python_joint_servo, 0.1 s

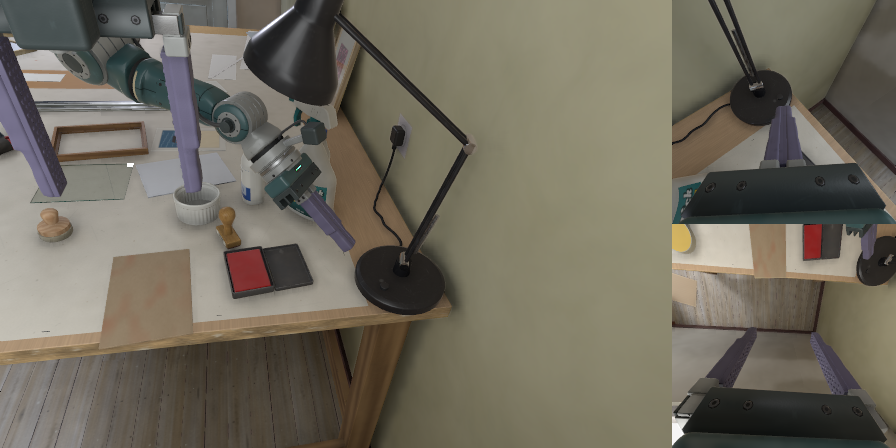R joints 89 6 -84 93 91 -92 143, 293 38 1110, -2 7 -100, 82 57 3, 80. L joints -14 19 7 94 -158 34 -3, 376 315 886, 75 4 -66, 6 -100 0, 0. Torso joints 695. Camera 515 -137 1272, -26 75 -60, 91 40 11
right.servo_j([1.556, 0.096, -1.464, 1.621, 1.582, -1.607, 2.490])
right.gripper.move(0.080)
left.servo_j([-0.243, 0.324, 0.118, 1.647, -2.752, 0.589, -0.054])
left.gripper.move(0.000)
torso.move(0.695)

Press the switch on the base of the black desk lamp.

left.servo_j([-0.217, 0.304, 0.131, 1.630, -2.788, 0.604, -0.040])
